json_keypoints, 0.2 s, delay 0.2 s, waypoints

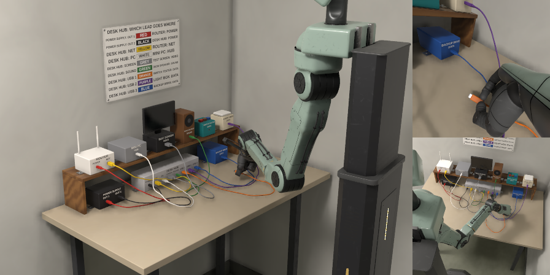R 598 -382 801, 31 4 -95, 13 -99 0, 0, tips 23 43 128, 25 66 130, 8 53 76, -14 50 68. Base. Camera -680 1600 1760, 56 -76 -32, -80 -59 0
{"arm": {"points": [561.0, -386.7, 914.8, 596.6, -372.0, 800.7, 599.3, -391.9, 800.7], "thumb": [22.6, 42.7, 128.1], "index": [24.8, 66.3, 129.5], "middle": [8.2, 53.1, 75.8], "ring": [-13.5, 50.4, 67.6]}, "base": [0.0, 0.0, 0.000]}

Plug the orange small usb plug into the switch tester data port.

{"arm": {"points": [580.0, -397.4, 988.4, 615.9, -386.4, 874.0, 616.7, -406.4, 874.1], "thumb": [24.2, 52.7, 122.6], "index": [26.0, 59.1, 125.8], "middle": [8.2, 53.8, 75.7], "ring": [-13.5, 50.2, 67.9]}, "base": [0.8, 0.0, 0.000]}
